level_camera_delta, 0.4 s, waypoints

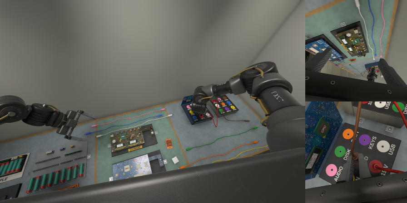R 342 700 458, 37 82 44, 77 0 -64, 13. L -341 563 249, 57 82 8, 21 -24 95, 110. Base. Head -9 53. Camera 767, 0 80 60, 100 0 0

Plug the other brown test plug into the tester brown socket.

R498495497500500500514 L500500500 B500500500
